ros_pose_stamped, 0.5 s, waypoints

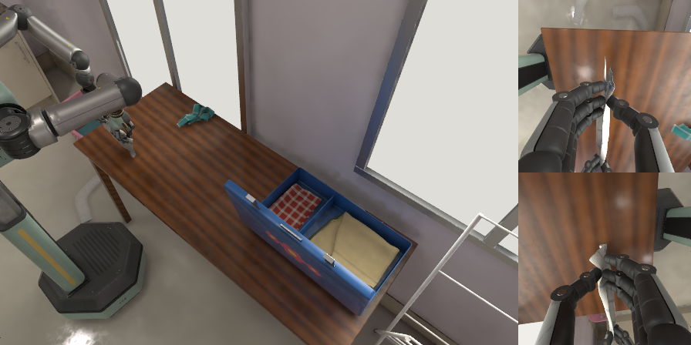R 445 -36 138, -2 2 -100, -100 4 2, 0, tips 0 -13 146, 23 8 147, 0 3 142, -23 8 147. L 444 148 135, -1 -2 -100, 100 1 -1, 0, tips 0 11 145, 23 -8 146, 0 -6 145, -23 -8 147. Base. Camera 11 -1296 1452, 43 41 -80, 69 -72 0
right_pose: {position: {x: 0.4451, y: -0.0362, z: 0.1375}, orientation: {x: 0.691, y: -0.722, z: -0.012, w: 0.001}}
right_gripper: {position: 0.0000}
right_thumb: {thumb_x: 0.0000, thumb_y: -0.0126, thumb_z: 0.1461}
right_index: {index_x: 0.0230, index_y: 0.0079, index_z: 0.1467}
right_middle: {middle_x: 0.0000, middle_y: 0.0035, middle_z: 0.1423}
right_ring: {ring_x: -0.0230, ring_y: 0.0077, ring_z: 0.1468}
left_pose: {position: {x: 0.4436, y: 0.1485, z: 0.1353}, orientation: {x: 0.704, y: 0.710, z: -0.011, w: 0.005}}
left_gripper: {position: 0.0000}
left_thumb: {thumb_x: 0.0000, thumb_y: 0.0111, thumb_z: 0.1450}
left_index: {index_x: 0.0230, index_y: -0.0079, index_z: 0.1463}
left_middle: {middle_x: 0.0000, middle_y: -0.0061, middle_z: 0.1450}
left_ring: {ring_x: -0.0230, ring_y: -0.0079, ring_z: 0.1467}
base: {forward: 0.0000, left: 0.0000, turn_left: 0.000}

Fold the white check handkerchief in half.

right_pose: {position: {x: 0.4745, y: -0.0359, z: 0.1059}, orientation: {x: 0.691, y: -0.722, z: -0.012, w: 0.001}}
right_thumb: {thumb_x: 0.0000, thumb_y: -0.0092, thumb_z: 0.1445}
right_index: {index_x: 0.0230, index_y: 0.0083, index_z: 0.1471}
right_middle: {middle_x: 0.0000, middle_y: -0.0006, middle_z: 0.1412}
right_ring: {ring_x: -0.0230, ring_y: 0.0072, ring_z: 0.1463}
left_pose: {position: {x: 0.4705, y: 0.1486, z: 0.1040}, orientation: {x: 0.704, y: 0.710, z: -0.017, w: -0.001}}
left_thumb: {thumb_x: 0.0000, thumb_y: 0.0096, thumb_z: 0.1445}
left_index: {index_x: 0.0230, index_y: -0.0079, index_z: 0.1460}
left_middle: {middle_x: 0.0000, middle_y: -0.0016, middle_z: 0.1430}
left_ring: {ring_x: -0.0230, ring_y: -0.0082, ring_z: 0.1468}
